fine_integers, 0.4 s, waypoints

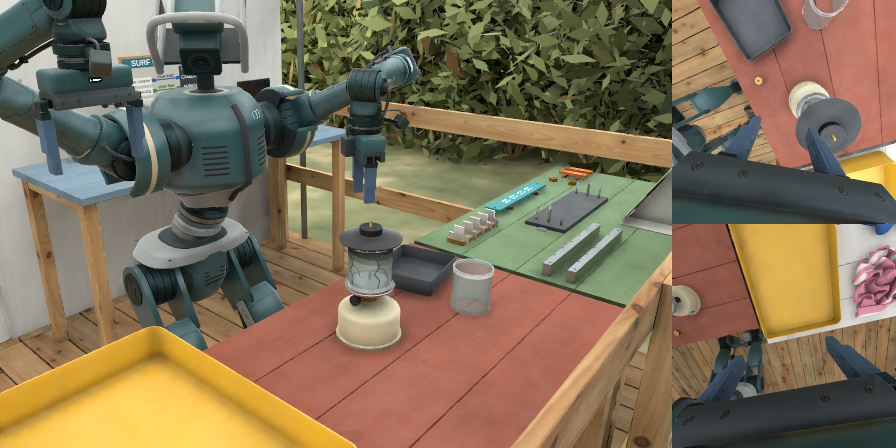R 349 -425 429, 0 0 -100, 0 -100 0, 110. L 426 71 273, -1 -1 -100, 84 -55 0, 62. Base. Camera 1115 -795 632, -62 70 -36, 75 66 0
34909,-42487,42894,-31414,-7,3,11000,42605,7147,27327,27607,14916,-126,6245,0,0,0

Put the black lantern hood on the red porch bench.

34932,-42493,42890,-31404,-12,3,11000,48639,1800,28327,27583,14942,-88,6245,0,18,1
